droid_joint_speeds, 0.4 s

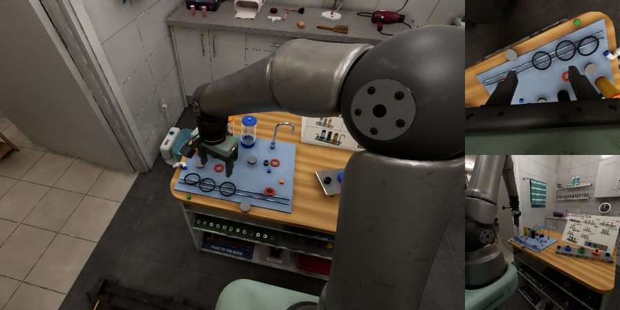R joints -17 19 29 111 -11 53 70, 381 298 193, -1 0 -100, 33 95 -1, 75. Torso joints 506. Base. Camera 8 167 713, 63 14 -77, 22 -98 0

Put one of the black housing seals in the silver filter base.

[-0.13, 0.38, -0.30, 0.09, -0.16, -0.46, 0.54, 0.32, 0.000, 0.000, 0.000, 0.000]
